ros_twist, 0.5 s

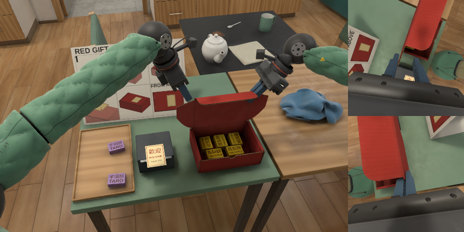R 871 -181 982, 2 57 -82, 100 -4 0, 2. L 869 42 1050, 3 -40 -92, -100 -9 0, 34. Base. Camera 267 191 1566, 70 -13 -71, -20 -98 -2

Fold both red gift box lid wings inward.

right_twist: {linear: {x: 0.000, y: 0.001, z: 0.000}, angular: {x: 0.00, y: 0.00, z: 0.00}}
right_gripper: {position: 0.000}
left_twist: {linear: {x: 0.024, y: 0.083, z: -0.015}, angular: {x: -0.04, y: 0.00, z: -0.22}}
left_gripper: {position: 0.034}
cmd_vel: {linear: {x: 0.000, y: 0.000}, angular: {z: 0.000}}
